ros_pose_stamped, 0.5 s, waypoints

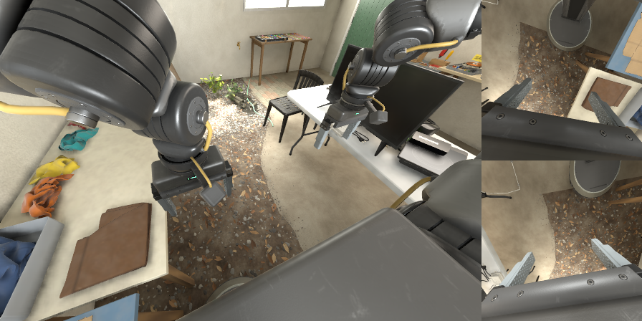R 375 -459 1186, 0 0 -100, 0 100 0, 110. L 320 -22 1208, -1 0 -100, 0 100 0, 110. Base. Camera 128 -32 1520, 62 -27 -74, -40 -92 0
right_pose: {position: {x: 0.3747, y: -0.4592, z: 1.1859}, orientation: {x: 0.000, y: -1.000, z: 0.000, w: 0.002}}
right_gripper: {position: 0.1100}
left_pose: {position: {x: 0.3197, y: -0.0222, z: 1.2081}, orientation: {x: 0.000, y: -1.000, z: 0.000, w: 0.003}}
left_gripper: {position: 0.1100}
base: {forward: 0.0000, left: 0.0000, turn_left: 0.000}

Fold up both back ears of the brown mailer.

right_pose: {position: {x: 0.3718, y: -0.4587, z: 1.1880}, orientation: {x: 0.000, y: -1.000, z: 0.000, w: 0.000}}
left_pose: {position: {x: 0.3160, y: -0.0217, z: 1.2091}, orientation: {x: 0.001, y: -1.000, z: 0.000, w: 0.000}}
base: {forward: -0.0012, left: 0.0000, turn_left: 0.074}
